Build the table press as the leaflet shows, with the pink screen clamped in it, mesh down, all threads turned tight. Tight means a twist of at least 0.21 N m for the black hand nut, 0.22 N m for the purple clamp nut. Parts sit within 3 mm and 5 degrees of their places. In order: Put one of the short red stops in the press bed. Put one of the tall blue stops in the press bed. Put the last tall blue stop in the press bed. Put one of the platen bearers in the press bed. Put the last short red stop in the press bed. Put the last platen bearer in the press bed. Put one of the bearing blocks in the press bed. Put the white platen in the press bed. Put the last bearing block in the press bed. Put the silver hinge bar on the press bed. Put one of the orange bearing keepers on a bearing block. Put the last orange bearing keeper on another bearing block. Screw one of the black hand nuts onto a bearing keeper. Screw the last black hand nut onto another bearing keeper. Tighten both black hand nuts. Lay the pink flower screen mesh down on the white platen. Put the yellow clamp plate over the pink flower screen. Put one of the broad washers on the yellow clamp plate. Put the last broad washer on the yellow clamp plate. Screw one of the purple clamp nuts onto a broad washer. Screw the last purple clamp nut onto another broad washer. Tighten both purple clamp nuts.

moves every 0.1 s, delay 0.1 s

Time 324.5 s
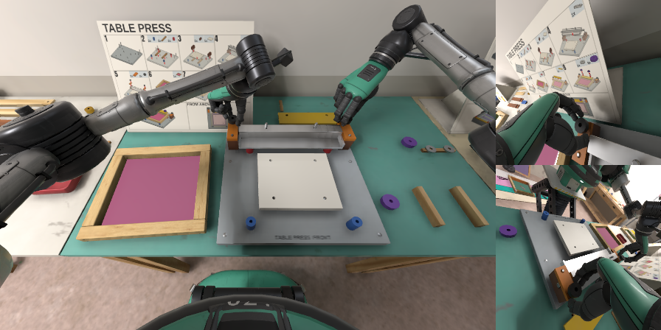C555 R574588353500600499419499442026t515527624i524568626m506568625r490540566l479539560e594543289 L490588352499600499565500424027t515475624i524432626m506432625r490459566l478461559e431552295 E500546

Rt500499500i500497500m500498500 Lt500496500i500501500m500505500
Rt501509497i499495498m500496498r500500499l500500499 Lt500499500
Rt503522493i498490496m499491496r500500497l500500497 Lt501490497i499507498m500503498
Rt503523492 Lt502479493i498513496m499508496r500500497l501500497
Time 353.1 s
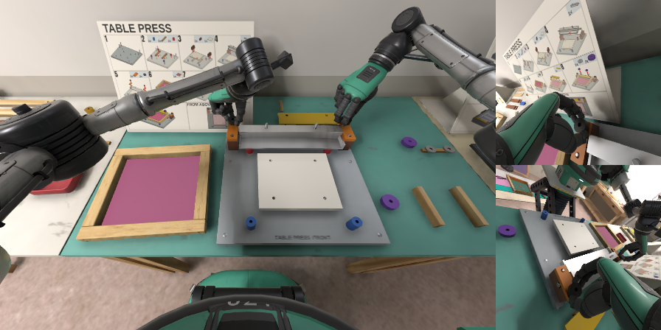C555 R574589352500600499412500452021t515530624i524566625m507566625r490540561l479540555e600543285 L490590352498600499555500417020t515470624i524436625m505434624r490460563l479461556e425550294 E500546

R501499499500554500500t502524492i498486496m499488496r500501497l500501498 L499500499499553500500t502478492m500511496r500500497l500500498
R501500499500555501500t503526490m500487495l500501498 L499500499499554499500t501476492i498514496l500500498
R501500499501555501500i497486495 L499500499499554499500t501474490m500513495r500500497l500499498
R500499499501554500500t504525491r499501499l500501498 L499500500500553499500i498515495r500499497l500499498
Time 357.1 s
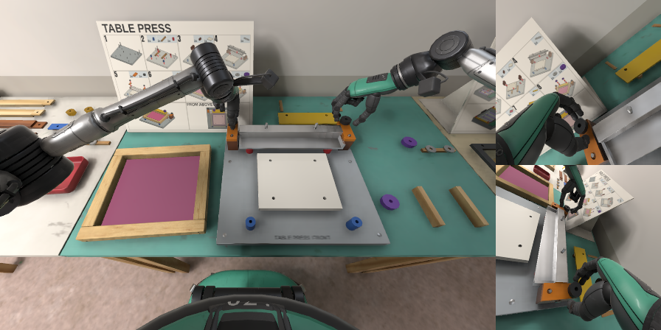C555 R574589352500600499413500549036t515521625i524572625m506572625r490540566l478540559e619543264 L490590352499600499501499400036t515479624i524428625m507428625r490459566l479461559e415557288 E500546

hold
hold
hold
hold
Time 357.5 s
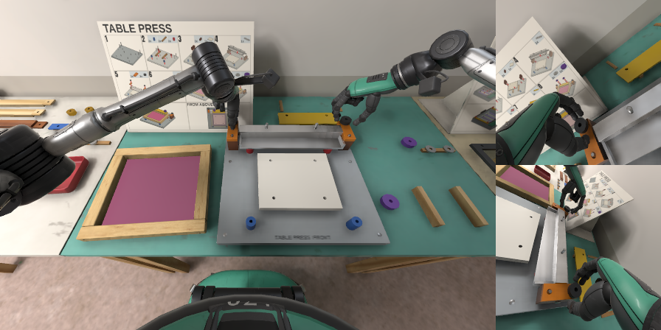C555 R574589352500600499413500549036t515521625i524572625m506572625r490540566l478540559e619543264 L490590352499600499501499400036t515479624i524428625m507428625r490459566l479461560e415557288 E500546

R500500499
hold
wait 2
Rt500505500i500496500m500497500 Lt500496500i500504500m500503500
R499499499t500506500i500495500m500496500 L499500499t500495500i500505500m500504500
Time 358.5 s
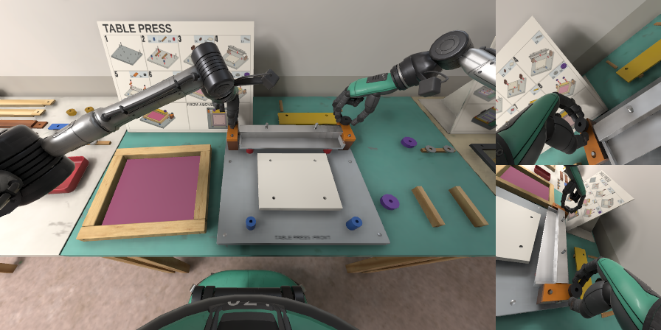C555 R574589352500600499413500549024t515527625i524566626m506567625r490540566l478540559e620543264 L489590352499600499501499400025t515473625i524434626m507433625r490459566l479461560e415557288 E500546

Rt500502499i500498499m501500500 Lt500495499i499503499m500502499
Rt501515496i499492498m500495498r500500499 Lt502482494i498509497m499507497r500500498l500500498
Rt503527491i498486496m500490495r500500497l501500498 Lt503471489i498516495m499513494r500500497
R500500499500502500500t504535486i497482494m499485493 L500500500500502501500t502477492i499512496m499511496l501500497
R500500499500510500500r500500497l501500497 L500499500500511501500i499513496m500512496r500500497
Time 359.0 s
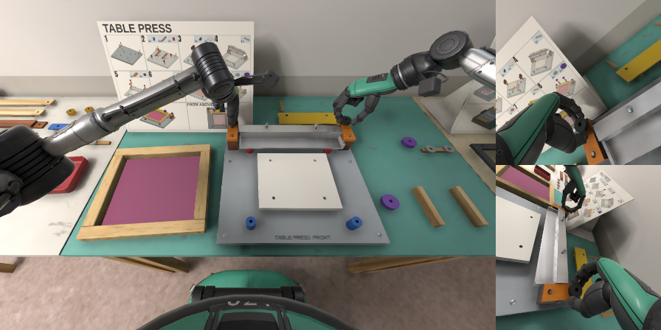C555 R574589352500600499413500549021t515529624i524565626m507566625r490540564l479540558e620543263 L489590352499600499501499400021t516470624i523434625m506434625r490460564l479461558e415557288 E500546

R499499500500520500500i497482494m499485494r500500497 L500499500500520500500t501477492r500500497l501499497
R500499500501525500500l500500498 L500500500500525499500t501473490i498514496m500512495
R500499501501526500500r500500497l500500498 L500500500500526499500t501470488i497516495m499513494r500500497l500500498
R501499501500526500500 L501500499500526500500t500468486i497518494m499513494l500500498
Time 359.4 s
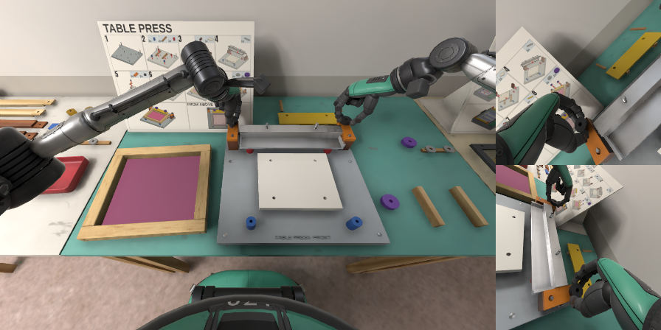C555 R574589352500600499430500572019t512530624i525562625m506566625r490540561l479540555e623541258 L489590352498600499473499404020t517471624i524434625m506436624r490460561l479460555e410556285 E500546

R501499501500524500500t509533486i497486495m499483493r500501497l500501498e504493493 L502500499500524500500t500469487r500499497l500500498
R502499501500515500500 L502499499500516500500t500470487i498520493l500499498
R502499501r500501498l500501498 L502499499r500499498
hold
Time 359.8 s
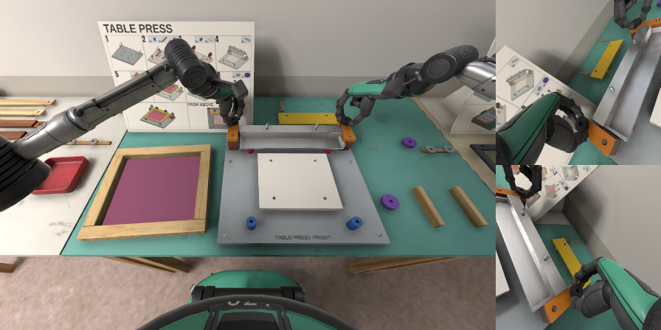C555 R573589352499600499452501587019t511530624i524561625m507566625r490541558l479541553e624540256 L489590352498600500448499415019t517470624i523433625m505438624r490459558l479460552e408556284 E500546

R502499501501501499500t511533486r500501498l500501498 Lt499470487m501511495r499499498l500499499
hold
hold
R502499501500512500500r499501499 L502500499499505500500
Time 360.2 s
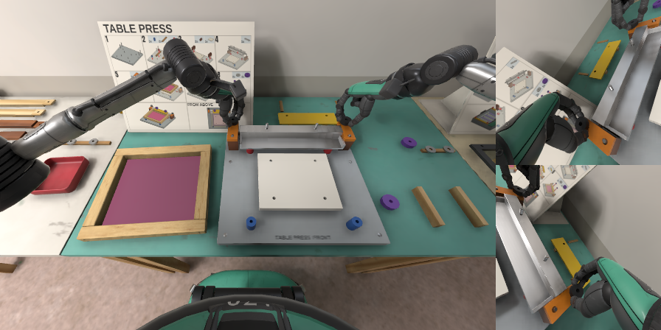C555 R573589352500600500452500588019t512530624i524562625m507566625r490542556l478542551e624540256 L489590352498600500448499415019t517470624i523434625m506437624r490458556l478459551e408556284 E500546

R502499501500524500500 L503500499499509500500t498470487r500499500
R502499500500529500500 L503500498500511500500
R502499500500528500500 L502499498500511500500
R502499500500518500500t511533486m499482492r500501500
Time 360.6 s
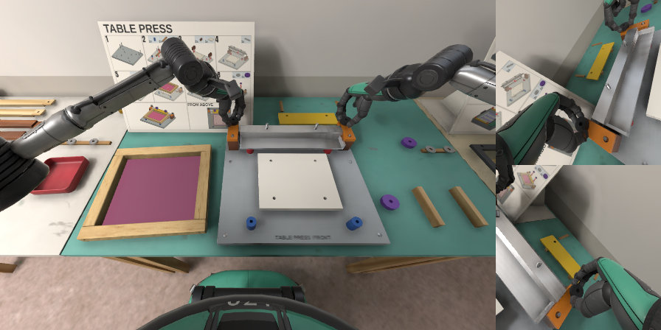C555 R573589352499600500481500598019t512530624i524561625m507567625r490542556l478542551e624540256 L489590352498600500438499421019t517470624i523434625m506438624r490457556l478459551e408555284 E500546

R503499500500508500500
L503499498500501500500t497470487
hold
R503499500500502499500
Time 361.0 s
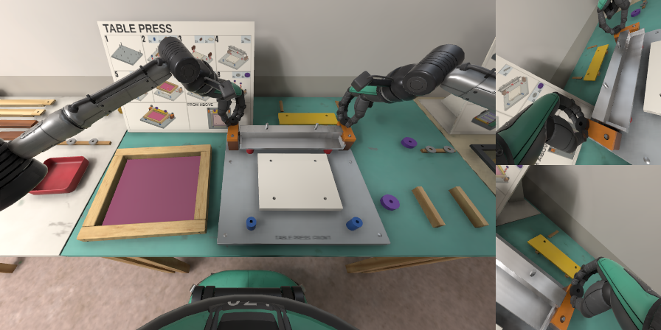C555 R573589352499600500492500600019t512530624i524561625m508567625r490543556l478542551e624540257 L489590352498600500435499424019t516470624i523434625m506438624r490457556l478459551e408555283 E500546

R503499500499509499500t513533485m498481491
R503499500499516500500
R503499500500519500500
R503499499500519500500
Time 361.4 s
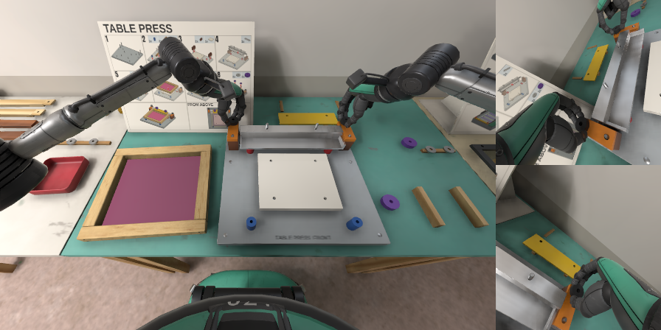C555 R573589352499600500505501600019t513530624i525561625m508567625r490543556l478542551e623541259 L489590352498600500435499424019t515469624i523434625m506438624r490457556l478459551e408555283 E500546

R503499499500513500500
hold
hold
R504499500499513499500t513532486m497479491
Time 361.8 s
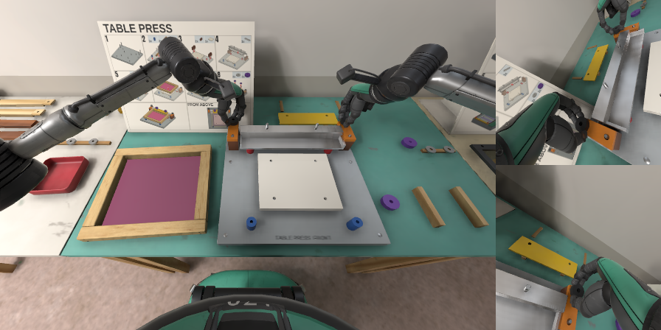C555 R573589352499600500518500598019t513531624i525561625m508568625r490543556l478542551e622541260 L489590352498600500435499424019t515469624i523434625m506438624r490457556l478459551e408555283 E500546

R504499500499523499500e492500515 Lm500510496
R504499499499519499500
R503499499500509500500
hold
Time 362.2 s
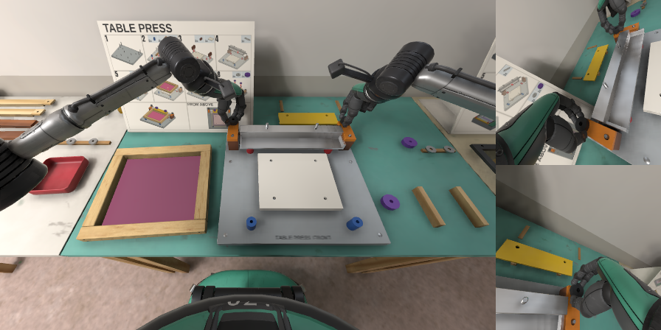C555 R573589352500600500538500592018t513531624i525561625m504567625r490543556l478542551e620541264 L489590352498600500435499424019t515469624i523434625m506438624r490457556l478459551e408555283 E500546

hold
R504499498499509499500t498525489i496486494m501478490
R503499496499516499500t491511495i497487495m502484493
R503499495499520500500
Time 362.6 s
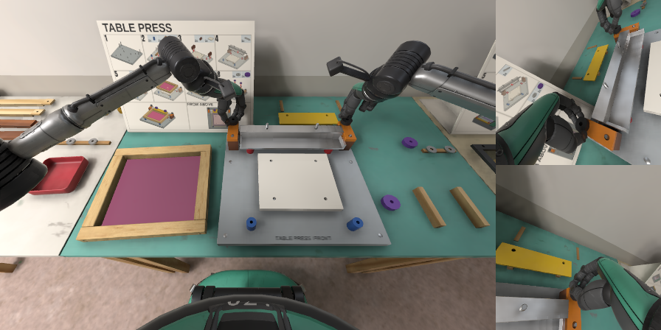C555 R573589353499600500546500589000t528551617i523558624m503564624r490543556l478542551e618542266 L489590352498600500435499424019t515470624i523434625m506438624r490457556l478459551e408555283 E500546

R503499495499519500500i498487495
R503499494499512499500t492513494i497486495m500482493
R504499494499505499500
Rt492514493m499481492
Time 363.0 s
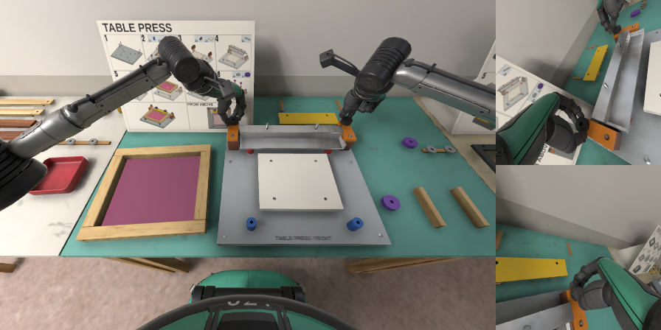C555 R573589353499600501563499578000t527551618i523557625m507566626r490543556l478542551e616543269 L489590352498600500435499424019t514470624i523434625m506438624r490457556l478459551e408555283 E500546

Ri497485494m499480492
Rt495512494
R502501493498500500500t495502499i499491496m498488494r500499502l500499501
R501501492498499500500t491483505i501504499m499500498r500499504l500499503
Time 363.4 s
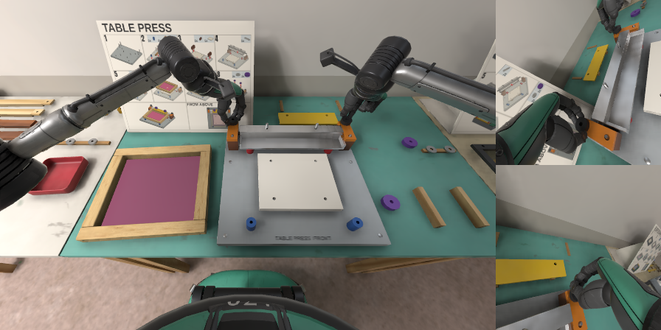C555 R573589353499600501563499577000t527553618i522558625m508563626r490543556l478542551e616543269 L489590352498600500435498424019t514470624i523434625m506438624r490457556l478459551e408555283 E500546

R501501492498498500500t489471507i501512500m499509499r500497507l501497506
R502501493498497499500t489467508i501513501m500510500r500498508l501498507
R502503493498496499500t487463507m500509500
R503505494498493500500t485467503i500504500m500503500r500500502
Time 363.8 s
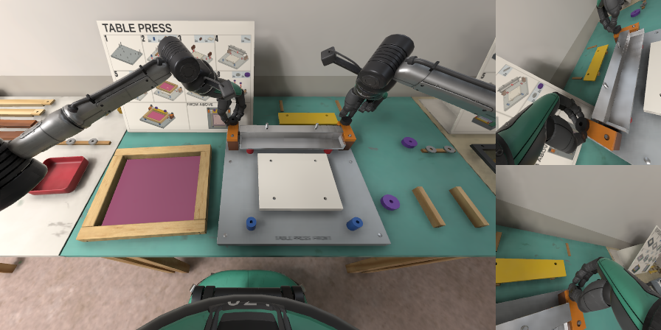C555 R573588353500600501561500579024t524532623i524570625m506571625r490540564l479539558e617543268 L489590352498600500435499424019t514470624i523434625m506438624r490457556l478459551e408555283 E500546

R502502498499484500500t491487500r500500501l500500501
R502500499500475500500t497501500r500500501
R501499499500464500500t501509500m500499500
R501500499500455501500t502511500
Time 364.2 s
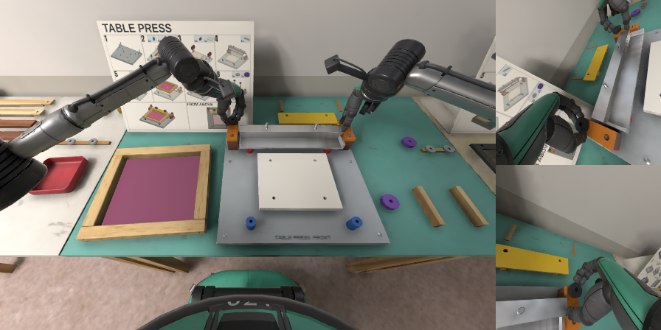C555 R574589352500600499538501593044t513513625i523572625m506573625r490540566l478539559e621541262 L489590352498600500436499424019t514470624i523434625m506438624r490457556l478459551e408555283 E500546

R502500500500451501500t502507500e512491478
R502499500501451501500t501503500
R502498501501452501500
R501499501501452501500
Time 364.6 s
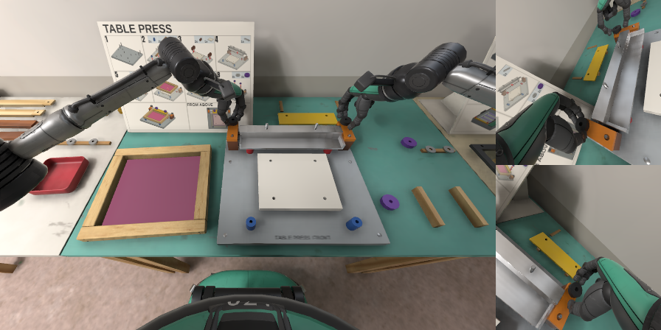C555 R574590352501600499470502595035t515522624i523572625m506572625r490540566l478539559e624540256 L489590353498600500436499424019t514470624i523434625m506438624r490457556l478459551e408555283 E500546

R501499501500451501500
R500499500500451501500
R499499500501465502500
hold
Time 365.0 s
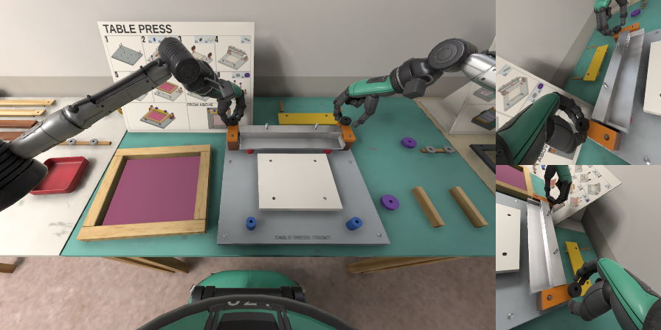C555 R574589352501600499416501555035t515522624i523572625m506572625r490540566l478539559e620542263 L489590353498600500436499424019t514470624i523434625m506438624r490457556l478459551e408555283 E500546

R500500499500497500500
hold
Rt500501500i500499500m500499500
R501499499t500505500i500496500m500495500
hold
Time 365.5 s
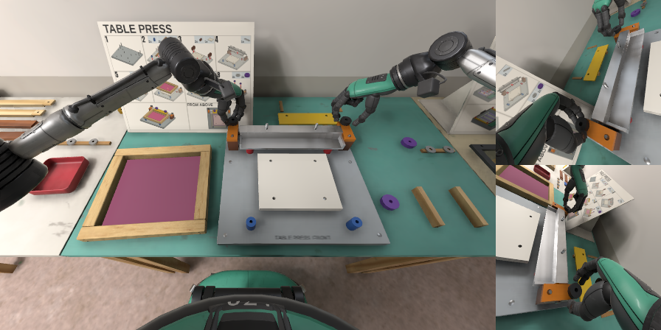C555 R574590352500600499413501549035t515522624i523572625m506572625r490540566l478539559e620543264 L489590353498600500436499424019t514470624i523434625m506438624r490457556l478459551e408555283 E500546

Rt500505500i500496500m500495500
Rt500504500i500496500m500495500
Rt500502500i500496500m500495500
Rt500499500i500496500m499500500
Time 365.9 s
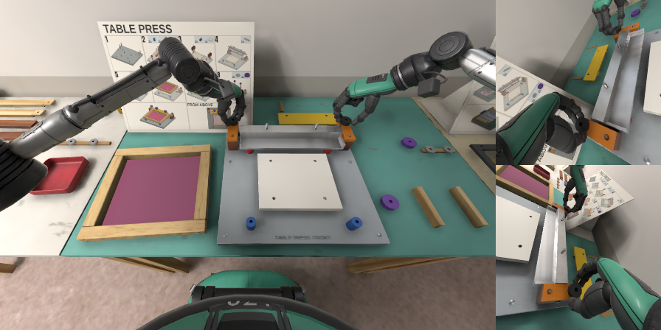C555 R574589352500600499413500550025t515526625i524566626m506565626r490540566l478539559e620542263 L489590353498600500436499424019t514470624i523434625m506438624r490457556l478459551e408555283 E500546

Rt501510497i500496499m500496498r500500499
Rt503524492i499491497m500490496r500500497l501501498
Rt503529490i498489496m500487495
Rt503524492i498490497m499489496r500500497l501501497
Rt504525491i498488496m499488495r500500497
Rt505528489i498486495m499487494l500500498
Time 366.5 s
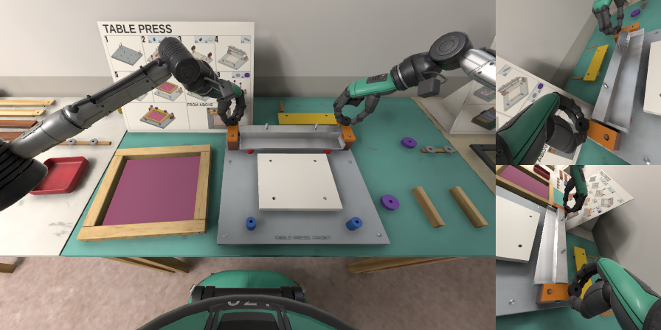C555 R574589352500600499413500549021t514529624i523565625m506564625r490540562l479540556e620543263 L489590353498600500436499424019t514470624i523434625m506438624r490457556l478459551e408555283 E500546

Rt505531488i498485495m500485494r500500497l500500498
Rt505532487i498484495l500500498
Rr500501497l500501498
Rt506532487r500501497l500501498
hold
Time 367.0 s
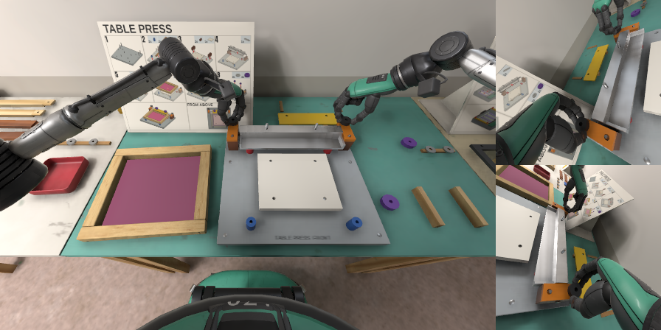C555 R574589352500600499413500550020t514529624i524565625m507564625r490541558l478541553e620543263 L489590353498600500436499424019t514470624i523434625m506438624r490457556l478459551e408555283 E500546

R500499499500501500500m499485493r500501498l500501498
R501499499500509500500
R501499499500519500500
R501499499500525500500r499501499
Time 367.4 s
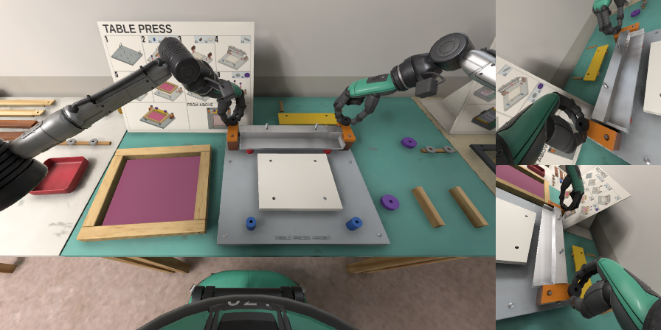C555 R574589352500600499420501560020t512529624i524564625m507565625r490542557l478542551e621542261 L489590353498600500436499424019t514470624i523434625m506438624r490457556l478459551e408555283 E500546

R501499499500526500500
R501499500501518500500t511532487i497486495m498483493r500502499
R502499501501508500500
R503499501
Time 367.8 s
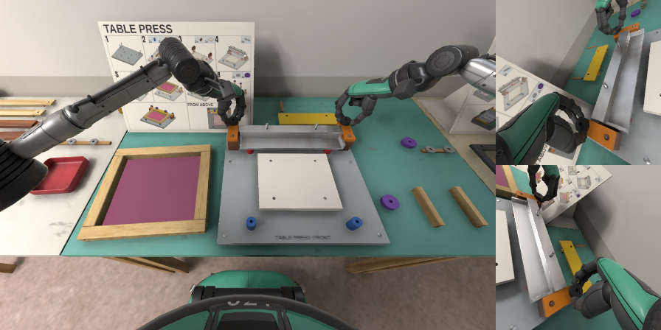C555 R574589352500600499437500578020t511530624i524563625m507566625r490543556l478542551e623541258 L489590353498600500436499424019t514470624i523434625m506438624r490457556l478459551e408555284 E500546

Rt512532486m498482492e501496500 Lt501470488m500509496
hold
hold
R503499501500513500500
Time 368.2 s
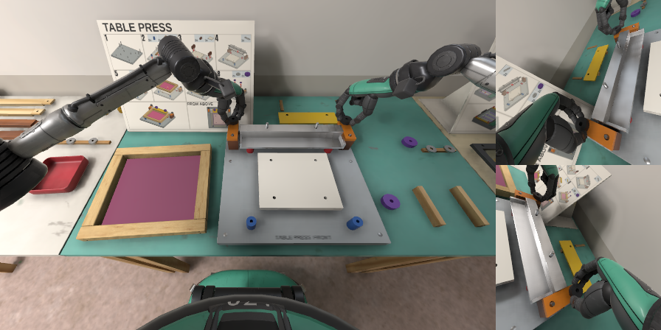C555 R574589352500600499437500578019t513530624i524563625m505566625r490543556l478542551e624539258 L489590352498600500435499424019t514470624i523434625m506438624r490457556l478459551e408555283 E500546

R503499501500524500500
R502499500500529500500
R502499501500528500500
R503498501500519499500
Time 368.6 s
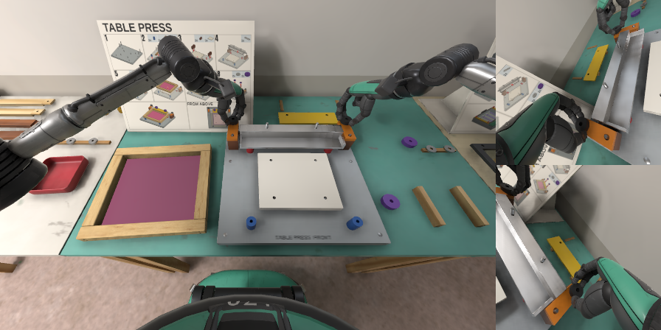C555 R573589351499600499468501595018t509531623i525562624m505566625r490543556l478542551e625539256 L489590352498600500435499424019t514470624i523434625m506438624r490457556l478459551e408555284 E500546

Rt516531487m500481492
hold
Rt519531487
R505498501501504500500
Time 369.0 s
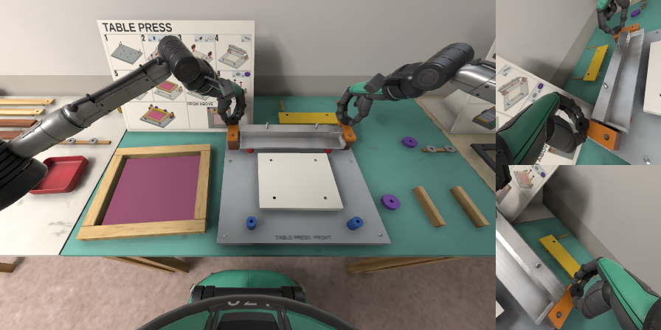C555 R573589351499600499474501596018t508531623i525562624m504566625r490543556l478542551e624539256 L489590352498600500435499424019t514470624i523434625m506438624r490457556l478459551e408555283 E500546

R504499501500514500500
R504499501500522499500t519532486i496487495
R504498501500518499500
hold
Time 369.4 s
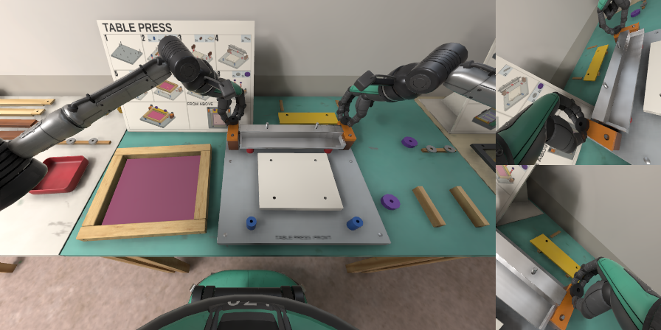C555 R573589351499600500493500600018t509531623i525562624m504567625r490543556l478542551e624539257 L489590352498600500435499424019t514470624i523434625m506438624r490457556l478459551e408555283 E500546

hold
hold
R505499500500509499500t521532486i496486495m501480491
R505499500500513499500
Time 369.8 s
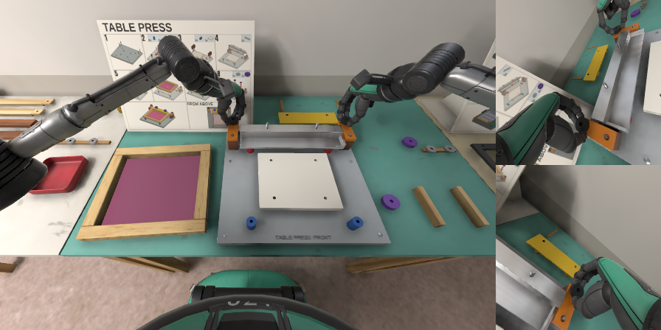C555 R573589351499600500497500600018t509531623i525562624m505567625r490543556l478542551e624539257 L489590352498600500435499424019t514470624i523434625m506438624r490457556l478459551e408555283 E500546

R505499500500511500500
Rt505527488i496485494m500476489
Rt490509497i497489496m500482493
R504499495499501499500t490508497i498487495m499484493
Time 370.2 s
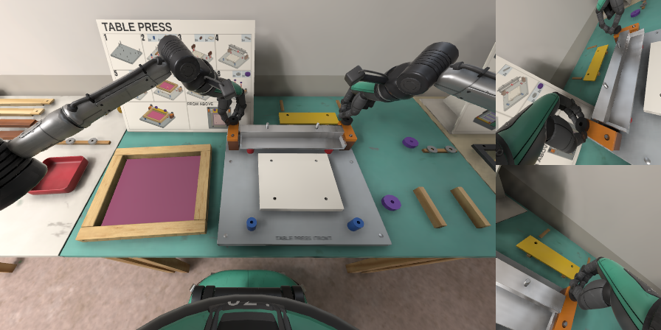C555 R573589352499600500506500600000t529554616i523559624m507562624r490543556l478542551e623540258 L489590352498600500435499424019t514470624i523434625m506438624r490457556l478459551e408555283 E500546

Rm498484493
Rt491509496i498485495m499482492
Rt494508496i498486495
Rt492500500i499492497m500489495r500499502l500500501
R504500494499499499500t491481506i500504499m499501498r500498505l501498505
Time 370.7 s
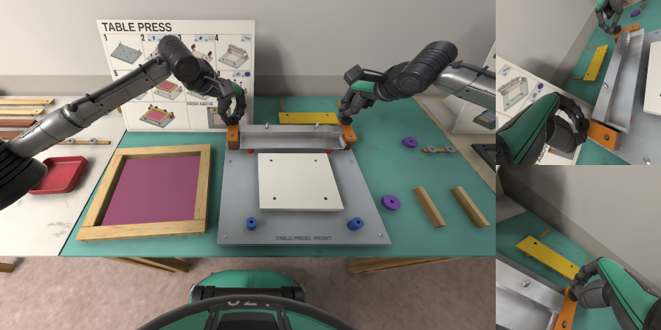C555 R573589352499600500506500600000t529554616i523560625m507562626r490543556l478542551e623540258 L489590352498600500435499424019t514470624i523434625m506438624r490457556l478459551e408555283 E500546

R504500494499498499500t490470508i501512501m500509500r500496507
R504500495499498499500t489467508i501512501m499510499r500498508l501498506
R505503496499496499500t487463507m499509500
R504504497499493500500t486471503i500503500m499504500
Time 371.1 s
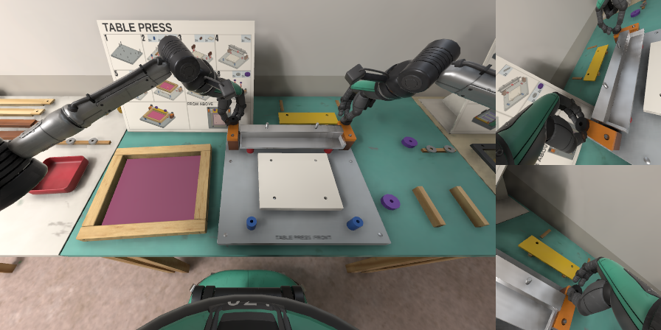C555 R574588352500600500503500600032t520525624i524571625m506572625r490540565l479539558e624540258 L489590352498600500436499424019t514470624i523434625m506438624r490457556l478459551e408555283 E500546

R502501499500485500500t492489501l500500502
R500499500500476500500t498503500m500499500r500500501
R501499500500465500500t501508500
R502499500500458500500t502507500e500497500
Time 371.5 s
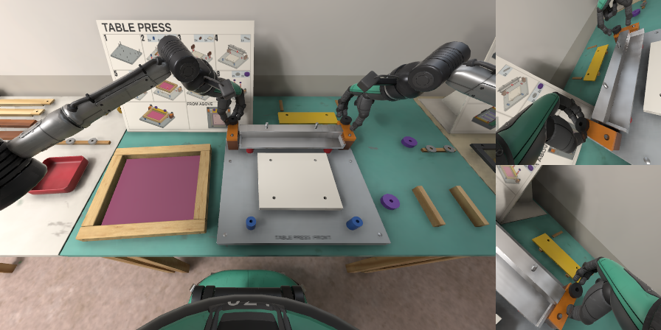C555 R574589352500600499470501595040t514517624i524572625m506573625r490540566l479539560e624539256 L489590352498600500436499424019t514470624i523434625m506438624r490457556l478459551e408555283 E500546

R502499500500454501500
R501499500500453501500t501502500
R500500499501456501500
R500499500501472501500
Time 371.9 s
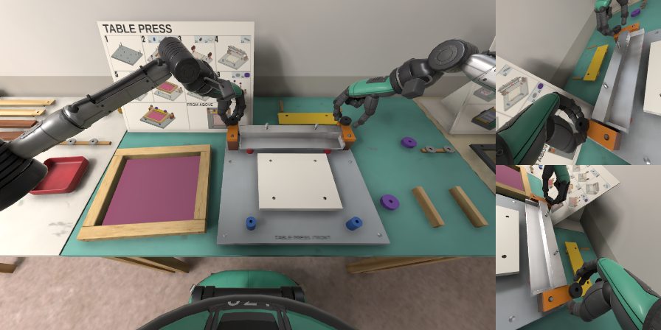C555 R574589352500600499418501557036t515521624i524572625m506573625r490540566l479539560e621541262 L489590352498600500436499424019t514470624i523434625m506438624r490457556l478459551e408555283 E500546

hold
hold
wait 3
R501499498 Lt502470488i498520493m500508497
hold
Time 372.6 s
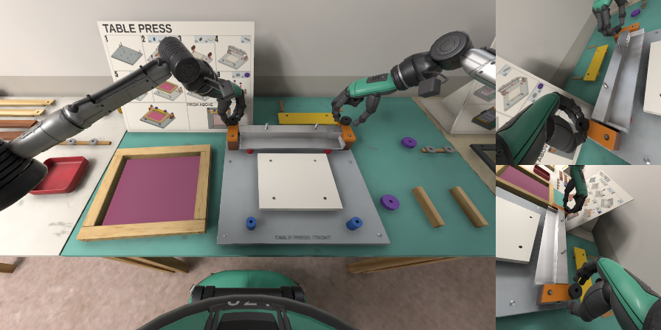C555 R574589352500600499413500550036t515521624i524572625m506573625r490540566l479539560e620542263 L489590352498600500436499424019t514470624i523434625m506438624r490457556l478459551e408555283 E500546

hold
hold
R501500500t500503500i500497500m500497500
Rt500504500i500496500m500496500
Rt500504500i500496500m500496500
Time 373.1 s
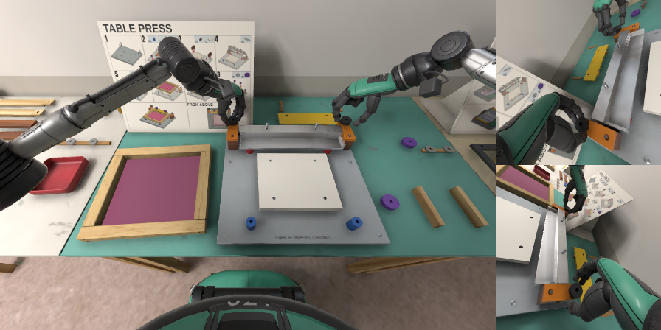C555 R574589352500600499413500550034t515522624i524571625m506571625r490540566l479539560e620542263 L489590352498600500436499424019t514470624i523434625m506438625r490457556l478459551e408555283 E500546

Rt500504500i500496500m500496500
Rt500504500i500496500m500496500
Rt500504500i500495500m500496500
R501500499t500504500i500501500m500501500
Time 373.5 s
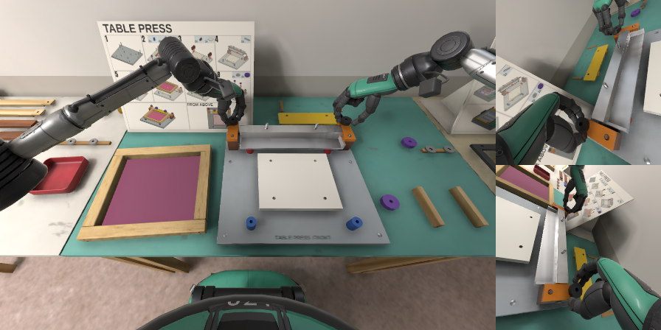C555 R574589352500600499413500550025t515527624i524567625m506567625r490540566l479539560e620542263 L489590352498600500436499424019t514470624i523434625m506438625r490457556l478459551e408555283 E500546

Rt500505499i499497499m500498499
Rt502518495i498491497m500491497r500500497l500500498
R500500499501502499500t503528489i498483495m500485494l501500497
R500500500501511499500t504531487i498482494m500484493
R501499499500520500500t504531487i498482494m499484493r500500497l501501497
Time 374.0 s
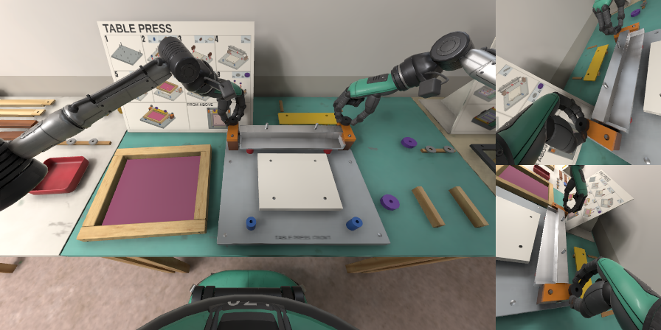C555 R574589352501600500415501552021t515530624i524565625m506565625r490540564l479539558e621541262 L489590352498600500436499424019t514470624i523434625m506438625r490457556l478459551e408555283 E500546

R501499499500525501500
R501499500500525500500t507531487r500500497l500500498
R501499500500516500500t510531487r500500497l500500498
hold
